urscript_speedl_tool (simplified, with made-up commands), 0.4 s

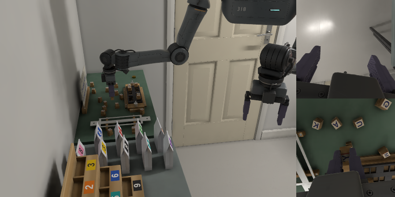R -214 673 1281, -1 100 0, -18 0 98, 17. L 359 482 726, 0 100 0, -95 0 30, 94. Base. Camera 773, -1 48 87, 100 2 0

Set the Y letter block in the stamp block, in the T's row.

right: speedl(in_tool([-0.126, 0.090, -0.009, 0.01, -0.02, 1.98]), a=5)
right: rq_move(231)
left: speedl(in_tool([0.000, 0.000, 0.000, 0.00, 0.00, 0.00]), a=5)
left: rq_move(0)
set_base([0.000, 0.000, 0.000])
